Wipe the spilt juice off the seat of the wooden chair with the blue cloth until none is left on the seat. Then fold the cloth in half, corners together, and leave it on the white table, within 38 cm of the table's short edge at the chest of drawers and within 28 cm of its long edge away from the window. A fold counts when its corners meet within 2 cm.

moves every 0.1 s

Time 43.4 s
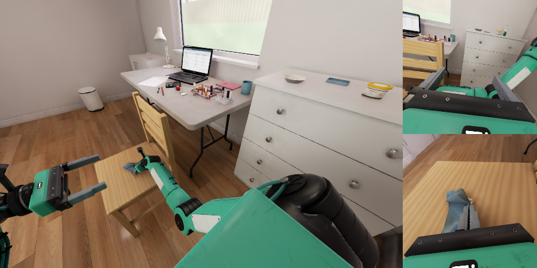C538 R393681398428558538547500588002e492641305 L428584314578508562562501422110e393642212

R484500514
R483500513500501500500
R491500508500502500500
R505499500
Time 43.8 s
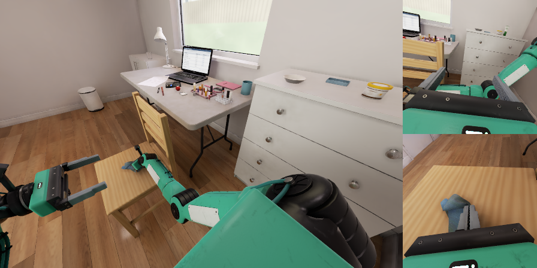C538 R387681403429558540548500588002e487635311 L428584314578508562562501422110e393642212

R517499494
R518499494500501500500
R510499497
R495500506500501500500
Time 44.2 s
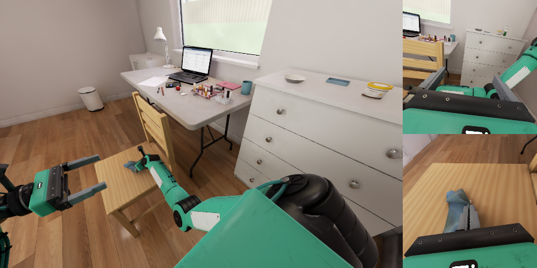C538 R392681401429558540549500587002e490639307 L428584314578508562562501422110e393642212

R484500513
R483500513500501500500
R491499508
R505499499500501500500
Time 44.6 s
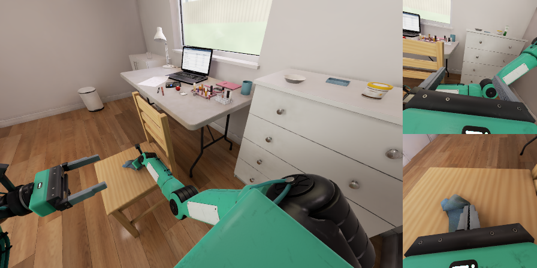C538 R387681406429558541550500587002e486632314 L428584314578508562562501422110e393642212

R516499493
R516499491
R509499496500501500500
R495500505
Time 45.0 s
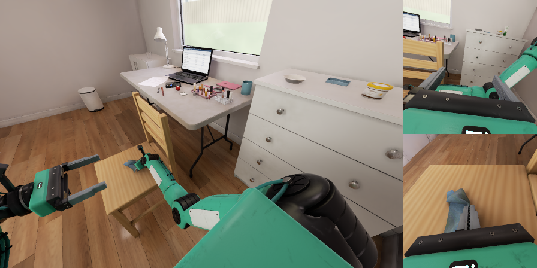C538 R392681403430558542551500586002e489637308 L428584313578508562562501422110e393642212

R484500512
R483500513
R490499508
R505499499
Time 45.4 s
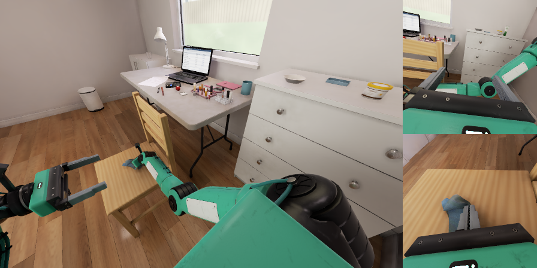C538 R386681408430558542551500586002e485630316 L428584314578508562562501422110e393642212

R516499492500501500500
R516499490
R509499495
R495500505
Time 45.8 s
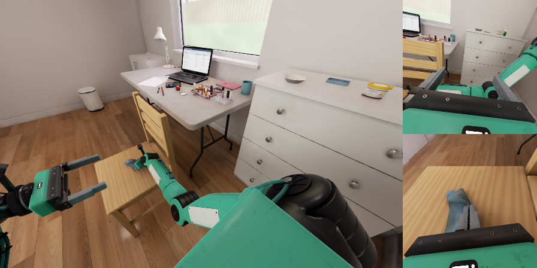C538 R391681405430558543552500585002e488636310 L428584313578508562562501422110e393642212

R483500512
R482500512
R490500506
R504499497
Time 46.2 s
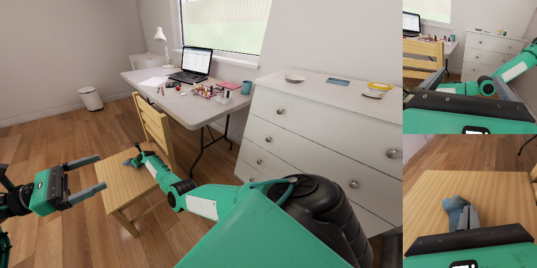C538 R385681409430558543552500585002e484628318 L428584314578508562562501422110e393642212

R515499491
R515499490
R509499495
R497500507500502500500
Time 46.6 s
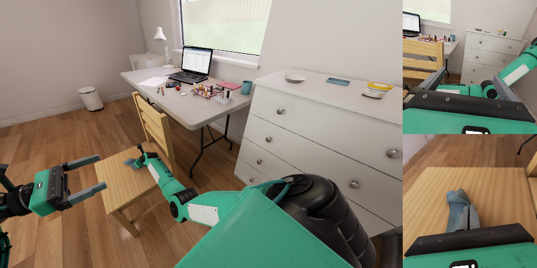C538 R390681406430558543552500585002e487634312 L428584313578508562562501422110e393642212

R489500517500503500500
R490500514
hold
hold
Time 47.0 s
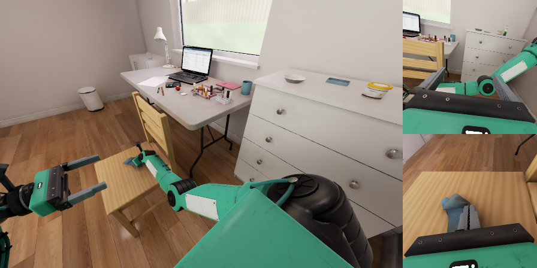C538 R386681411431558544554500584002e484627318 L428584314578508562562501422110e393642212

hold
R501493499502498499500
R501486499505496497500
R501477499508494495500
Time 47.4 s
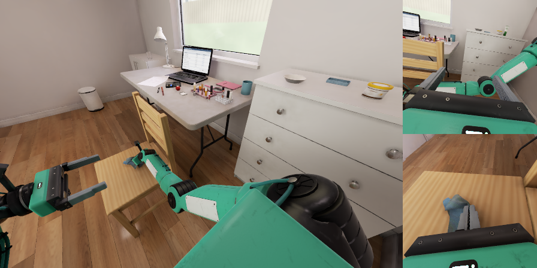C538 R387678411432558544551494586002e484628317 L428584313578508562562501422110e393642212

R501471498510492494500
R501467496511490493500
R501464495511489492500
R501464492510489491500
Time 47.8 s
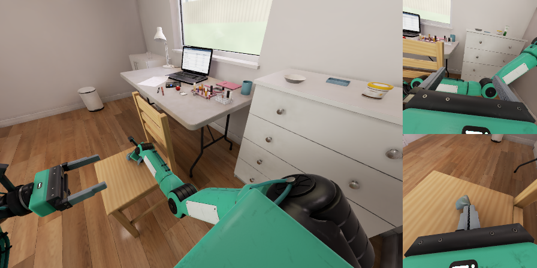C538 R387664409432559543536475590002e485631314 L428584313578508562562501422110e393642212

R502465488510488492500e505505500
R506468478508487493500e510511495
R510474468506486495500e514517490
R512482457503485497500e523522490
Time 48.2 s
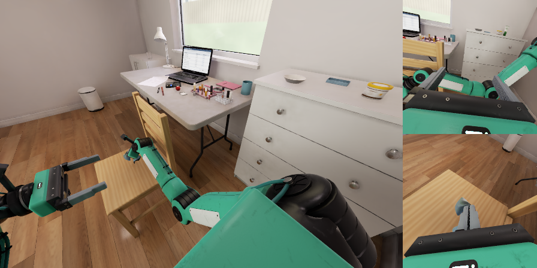C538 R390652398430561537516463591002e489636311 L428584313578508562562501422110e393642212

R514488451501485499500e526524489
R515492453499487500500e522521486
R513493456499488500500e517517485
R511495467499490499500
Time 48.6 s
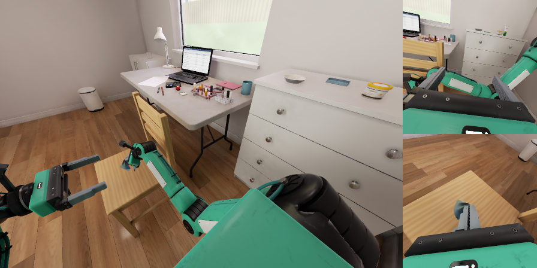C538 R395648379425561524499462593002e498645305 L428584313578508562562501422110e393642212

R508497478499493500500
R504498489
hold
hold
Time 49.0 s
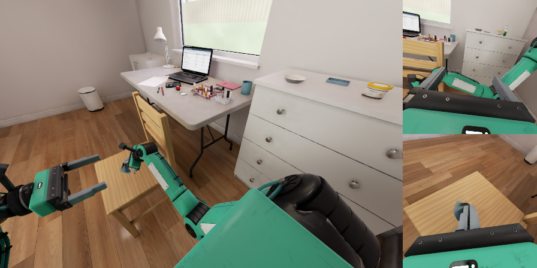C538 R397648375424562520495463593002e501647303 L428584314578508562562501422110e393642212

hold
hold
hold
hold
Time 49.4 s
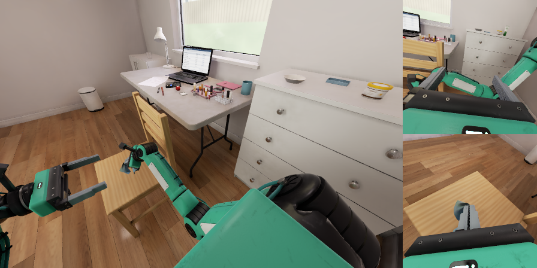C538 R397648375424562520495463593002e501647303 L428584314578508562562501422110e393642212

hold
hold
hold
hold
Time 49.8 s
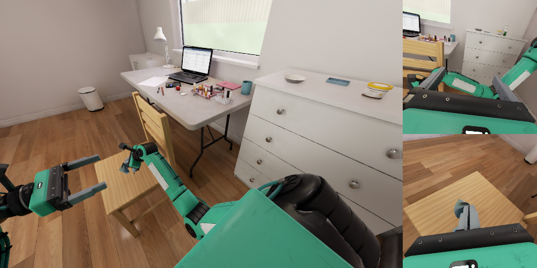C538 R397648375424562520495463593002e501647303 L428584314578508562562501422110e393642212

hold
hold
hold
hold
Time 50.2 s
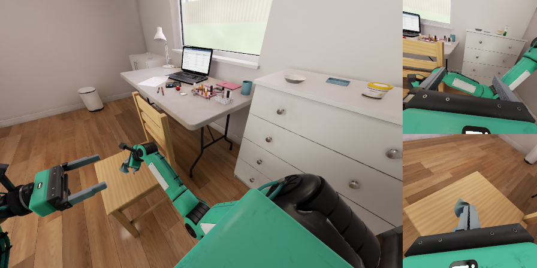C538 R397648375424562520495463593002e501647303 L428584314578508562562501422110e393642212

hold
hold
hold
hold
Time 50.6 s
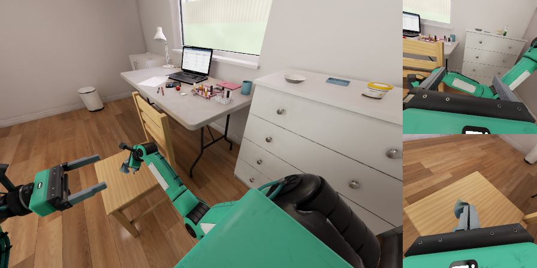C538 R397648375424562520495463593002e501647303 L428584314578508562562501422110e393642212

hold
hold
hold
hold
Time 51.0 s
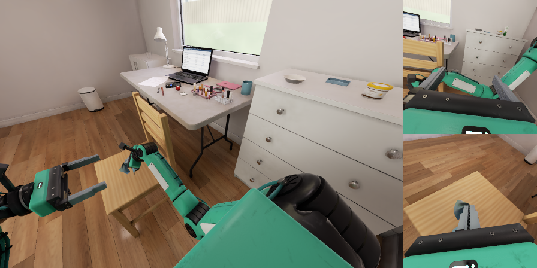C538 R397648375424562520495463593002e501647303 L428584314578508562562501422110e393642212

hold
hold
hold
hold
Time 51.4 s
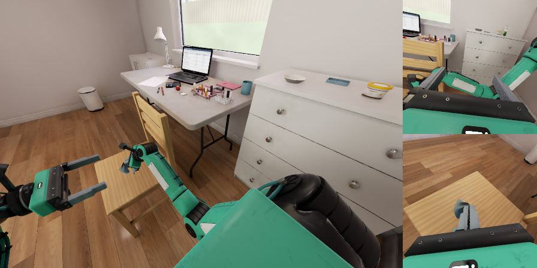C538 R397648375424562520495463593002e501647303 L428584314578508562562501422110e393642212

hold
hold
hold
hold
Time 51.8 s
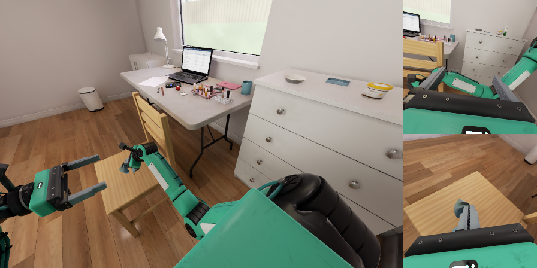C538 R397648375424562520495463593002e501647303 L428584314578508562562501422110e393642212

hold
hold
hold
hold
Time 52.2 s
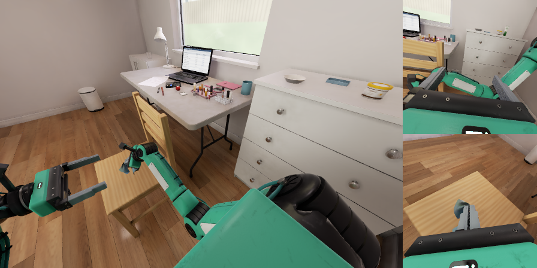C538 R397648375424562520495463593002e501647303 L428584314578508562562501422110e393642212

hold
hold
hold
hold
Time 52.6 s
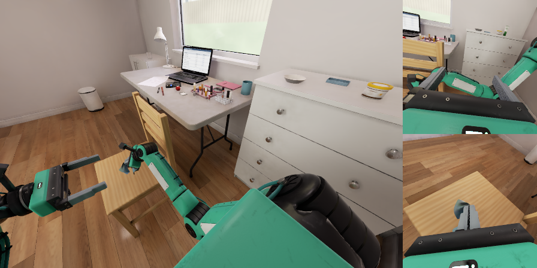C538 R397648375424562520495463593002e501647303 L428584314578508562562501422110e393642212

hold
hold
hold
hold
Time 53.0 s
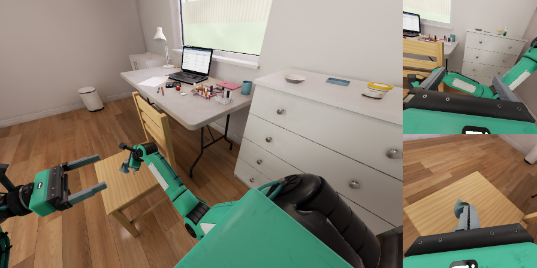C538 R397648375424562520495463593002e501647303 L428584314578508562562501422110e393642212

hold
hold
R498488498499500499500
R494476496497501499500
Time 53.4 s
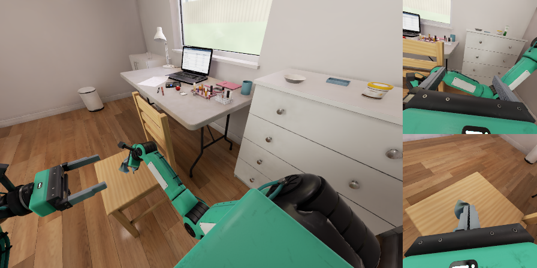C538 R396645375424562520495464593002e500646303 L428584313578508562562501422110e393642212

R490463494495503498500e485486514
R488455493493503498500e485482522
R488449493493503498500e480477520
R489446495494503499500e475474515
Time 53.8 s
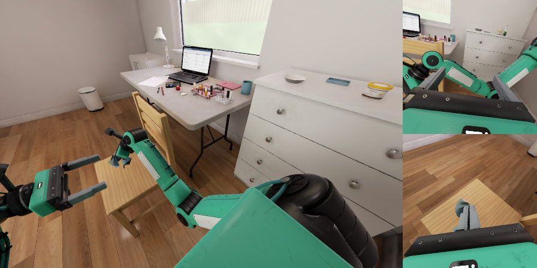C538 R391626372427566517499473596002e493639309 L428584313578508562562501422110e393642212

R493444498495504500500e475473513
R497444502496503501500e478474514
R502444505497503502500e481474516
R505444508498503502500e484474517
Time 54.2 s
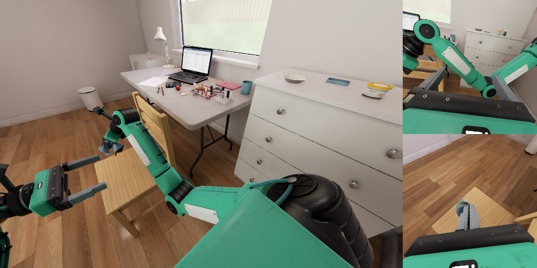C538 R390603373427566517504478598002e483628315 L428584313578508562562501422110e393642212

R508444511500503503500e487474517
R509446512501502504500e490475518
R511446514501502504500
R512447515501503504500
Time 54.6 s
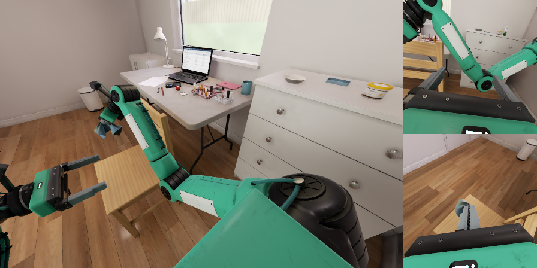C538 R393583378424562520508478597002e478618323 L428584313578508562562501422110e393642212

R515447517501503504500
R519449520501504504500
R524454524501504504500e502475523
R529459527501505503500e506477524
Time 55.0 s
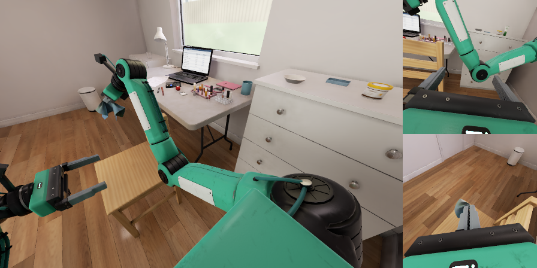C538 R402560388422557526515477596002e476606331 L428584313578508562562501422110e393642212

R534465530501506502500e509480524
R537472532501506502500e509484520
R540480535501507502500e509488517
R542486536500507501500
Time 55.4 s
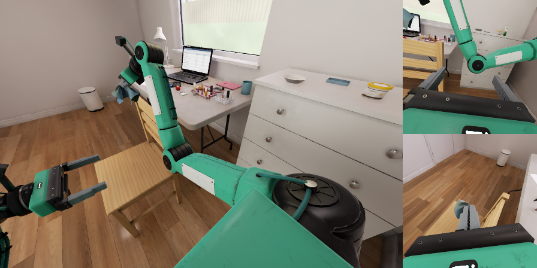C538 R417549402423555533524477594002e480599339 L428584313578508562562501422110e393642212

R543492536500507500500
R544497537500507500500
R545501536500508500500
R545503535501508500500
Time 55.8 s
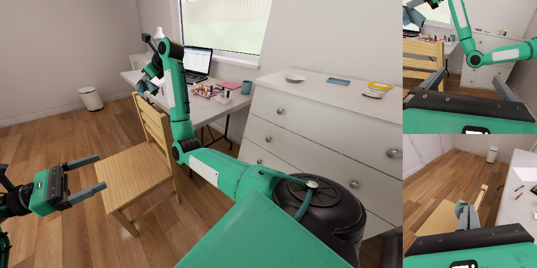C538 R433548416427555540533477592002e487597347 L428584313578508562562501422110e393642211

R545508533501509499500e525507515
R545514531501509499500e526513512
R545522527501510499500e525520507
R543529522502510498500
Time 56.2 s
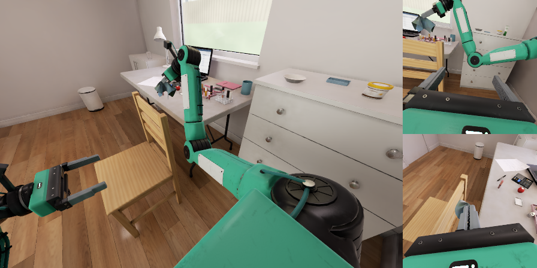C538 R455556431434555551546475585002e498602352 L428584313578509562562501422110e393642211

R539536516502511497500
R535541511503511497500
R533545507503511497500
R531546505503510497500e522539482
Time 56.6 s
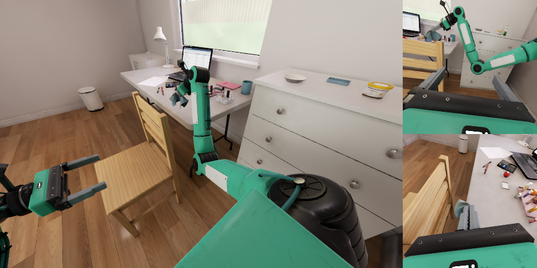C538 R469574436445555563557470576002e506617348 L428584313578509562562501422110e393642211

R529544506502510497500e522535483
R528542508501509498500e520529484
R524535513500506500500
R521528518499503501500
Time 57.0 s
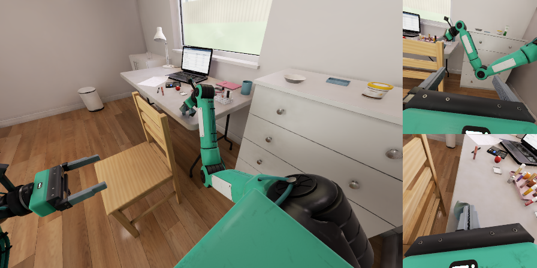C538 R480591441453556569564468570002e515630342 L428584313578509562562501422110e393642211

R520525522497501502500
R519523523495500503500
R517520522494500504500
R516517521493501505500
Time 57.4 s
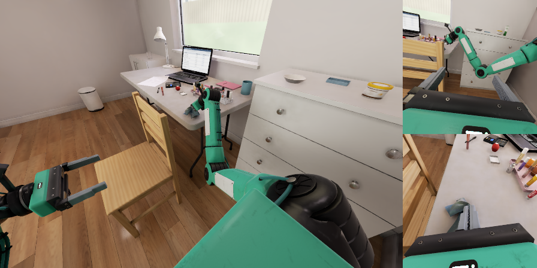C538 R488601450451559564566477572002e519630344 L428584313578509562562501422110e393642211

R516515521492501506500
R516514520491501506500
R515510518491501505500e509486515
R513506516491500505500
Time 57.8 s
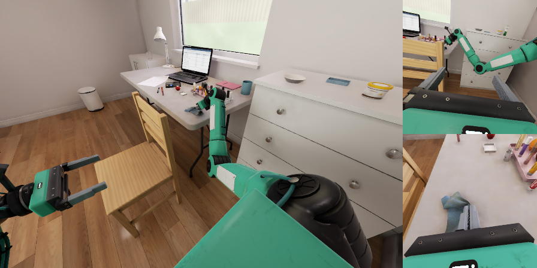C538 R494607459446562557568492573002e522625349 L428584313578509562562501422110e393642211

R512503514492500504500
R509501511494500503500
R505499506
R501499501499501500500
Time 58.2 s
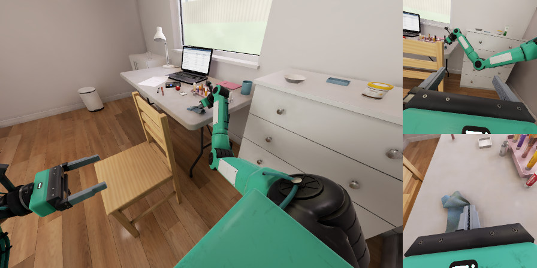C538 R497608463444564552568500574002e524619354 L428584313578509562562501422110e392642211

R500499499
hold
hold
hold
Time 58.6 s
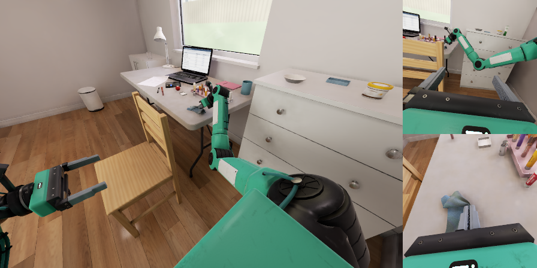C538 R497608463444565552568500573002e524619354 L428584313578509562562501422110e393642211

hold
R499498498
hold
hold
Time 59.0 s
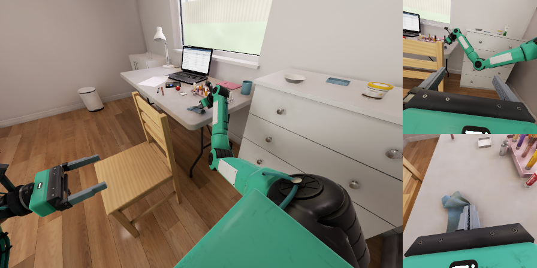C538 R497608463444565552568500573002e524619354 L428584313578509562562501422110e393642211

hold
hold
R498499495
R495500491
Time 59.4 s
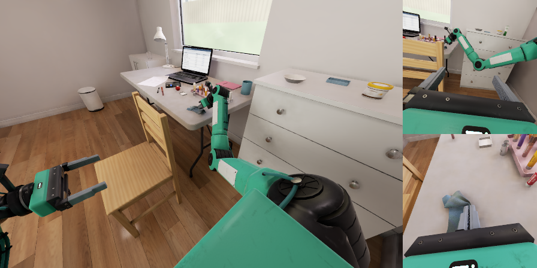C538 R496608462444565552568500573002e523619353 L428584313578509562562501422110e392642211

R494501490
R495500491
R497499494
hold
